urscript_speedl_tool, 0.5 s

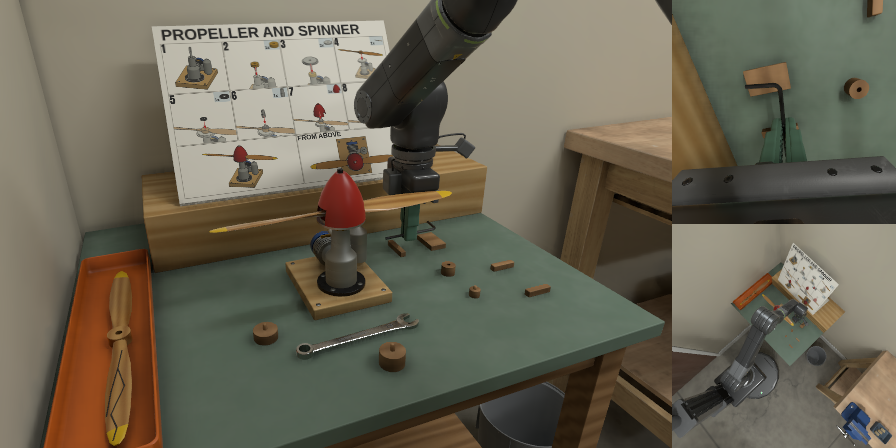R 120 358 740, 0 100 0, 25 0 -97, 3. Base. Camera 396, -1 42 91, 100 1 0

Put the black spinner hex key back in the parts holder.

speedl(in_tool([0.000, 0.004, 0.032, 0.00, -0.06, 0.00]), a=5)
rq_move(255)
set_base([0.000, 0.000, 0.000])
